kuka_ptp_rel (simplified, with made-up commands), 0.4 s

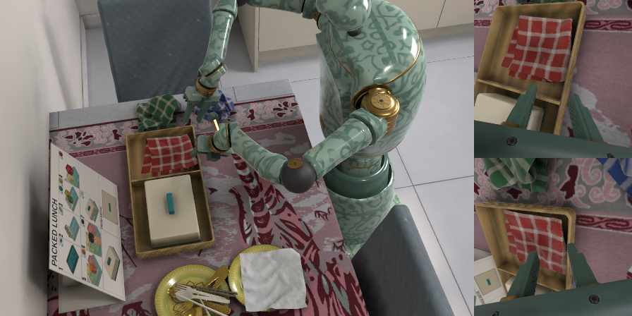R joints 108 25 -112 96 -128 66 139, 593 -81 113, 40 13 -91, -89 -20 -42, 39. L joints 101 35 -106 100 82 -49 -6, 587 75 110, 40 -40 -82, -90 -1 -43, 44. Torso joints 249. Base. Camera 675 1277 1629, -10 -61 -79, -98 19 -1

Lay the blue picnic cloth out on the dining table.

R: PTP_REL {A1 4.49, A2 0.73, A3 -0.76, A4 -0.34, A5 13.61, A6 2.15, A7 -21.17}
L: PTP_REL {A1 0.35, A2 7.87, A3 3.03, A4 4.60, A5 14.09, A6 2.97, A7 -12.43}
L: GRIP(47.2)
